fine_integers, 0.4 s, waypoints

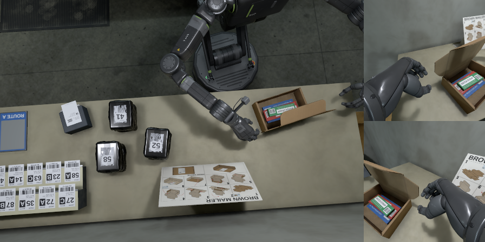R 591 -214 181, -1 58 -81, 98 18 12, 27, tips 15 26 124, 21 67 125, 4 69 125, -12 70 122, -28 72 110. L 595 228 180, 0 -56 -83, -97 21 -14, 30, tips 15 -25 124, 21 -69 125, 4 -70 125, -13 -70 122, -27 -71 109. Base. Camera 640 -563 1339, -15 4 -99, 30 95 0
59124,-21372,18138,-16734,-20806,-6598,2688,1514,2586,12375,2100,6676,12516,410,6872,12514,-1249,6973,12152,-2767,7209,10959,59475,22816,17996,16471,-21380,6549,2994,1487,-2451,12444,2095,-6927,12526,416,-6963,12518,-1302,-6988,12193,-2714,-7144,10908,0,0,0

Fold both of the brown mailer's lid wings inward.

62414,-21308,18277,-16215,-19969,-7646,3041,1492,2397,12412,2103,6940,12526,410,6972,12514,-1250,6937,12152,-2774,7263,10957,62491,20948,18502,16236,-20010,7646,2996,1497,-2432,12448,2090,-6887,12530,417,-6996,12487,-1300,-6992,12191,-2710,-7161,10909,-3,-9,7
